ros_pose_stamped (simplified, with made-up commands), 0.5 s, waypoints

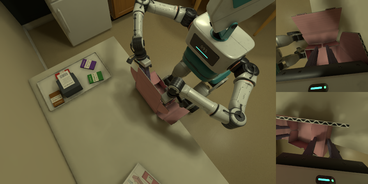R 460 -105 853, 1 42 -91, 0 -91 -42, 46. L 457 107 861, 0 1 -100, 100 0 0, 32. Base. Camera 794 265 1808, -22 -31 -92, -83 56 1
right_pose: {position: {x: 0.4603, y: -0.1050, z: 0.8526}, orientation: {x: -0.977, y: -0.001, z: -0.003, w: 0.213}}
right_gripper: {position: 0.0457}
left_pose: {position: {x: 0.4567, y: 0.1073, z: 0.8606}, orientation: {x: -0.707, y: -0.707, z: -0.002, w: 0.002}}
left_gripper: {position: 0.0323}
base: {forward: 0.0000, left: 0.0000, turn_left: 0.000}

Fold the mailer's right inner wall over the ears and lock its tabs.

right_pose: {position: {x: 0.4614, y: -0.1033, z: 0.8166}, orientation: {x: -1.000, y: -0.001, z: -0.002, w: 0.014}}
right_gripper: {position: 0.0378}
left_pose: {position: {x: 0.4584, y: 0.1062, z: 0.8546}, orientation: {x: -0.707, y: -0.708, z: -0.001, w: 0.002}}
left_gripper: {position: 0.0358}
base: {forward: 0.0004, left: 0.0001, turn_left: 0.000}
